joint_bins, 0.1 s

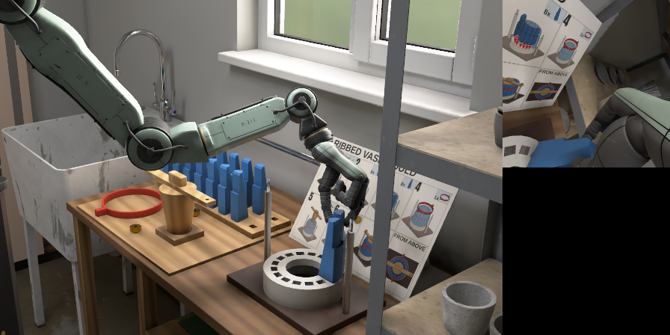R joints 45 32 77 -32 -85 17, 465 -537 206, -35 -6 -93, 28 -96 -4, 10, tips 20 34 148, 21 73 150, 8 54 76, -13 52 67. Torso joints 738. Camera -701 -1155 814, 75 56 -35, 59 -80 0

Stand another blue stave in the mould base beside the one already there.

128 128 127 128 129 129 0 128 123 130 127 134 130 128 128 128 128 128 128 128
